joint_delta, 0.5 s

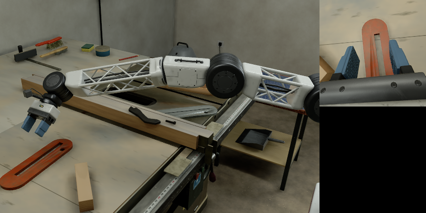R joints -21 43 29 31 57 67 89, 1125 574 1014, -2 81 -58, 100 3 0, 56. Camera 214 1275 1672, 43 -78 -46, -87 -49 2

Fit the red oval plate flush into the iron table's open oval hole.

R487495525538446462483500
